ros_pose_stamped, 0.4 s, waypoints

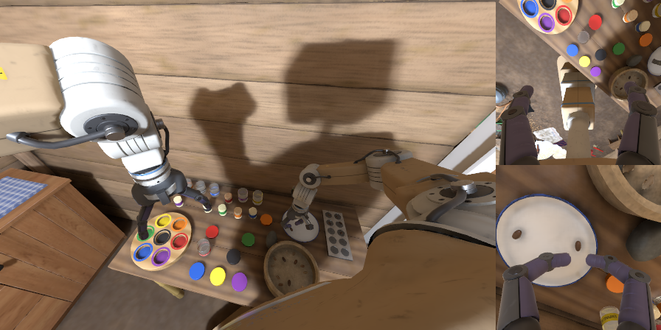R 292 -413 44, 0 0 -100, 24 97 0, 18, tips 0 -18 130, 0 17 130. L 348 -16 390, 0 0 -100, 0 -100 0, 126, tips 0 75 146, 0 -74 147. Base. Head -32 42. Camera 87 -48 746, 63 -39 -67, -53 -85 0
right_pose: {position: {x: 0.2917, y: -0.4129, z: 0.0440}, orientation: {x: -0.123, y: -0.992, z: -0.001, w: 0.001}}
right_gripper: {position: 0.0182}
right_thumb: {thumb_x: 0.0000, thumb_y: -0.0176, thumb_z: 0.1298}
right_index: {index_x: 0.0000, index_y: 0.0172, index_z: 0.1304}
left_pose: {position: {x: 0.3476, y: -0.0157, z: 0.3904}, orientation: {x: -1.000, y: 0.000, z: 0.001, w: 0.001}}
left_gripper: {position: 0.1261}
left_thumb: {thumb_x: 0.0000, thumb_y: 0.0746, thumb_z: 0.1460}
left_index: {index_x: 0.0000, index_y: -0.0740, index_z: 0.1466}
base: {forward: 0.0000, left: 0.0000, turn_left: 0.000}
head: {pan: -0.557, tilt: 0.732}

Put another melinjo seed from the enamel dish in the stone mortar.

right_pose: {position: {x: 0.2924, y: -0.4129, z: 0.0101}, orientation: {x: -0.114, y: -0.994, z: -0.001, w: 0.000}}
right_index: {index_x: 0.0000, index_y: 0.0181, index_z: 0.1304}
left_pose: {position: {x: 0.3476, y: -0.0157, z: 0.3903}, orientation: {x: -1.000, y: 0.000, z: 0.001, w: 0.000}}
base: {forward: 0.0000, left: -0.0003, turn_left: 0.000}
